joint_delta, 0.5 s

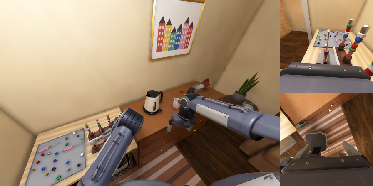R joints 7 3 11 112 -23 67 14, 365 -254 1062, 0 0 -100, 0 -100 0, 110. L joints -42 78 -42 82 -27 88 142, 428 228 925, -39 87 -32, 91 40 0, 13. Torso joints 532. Base. Camera 61 -6 1567, 80 -4 -60, -5 -100 0

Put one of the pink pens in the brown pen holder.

L509512501490506505502487 B500500500
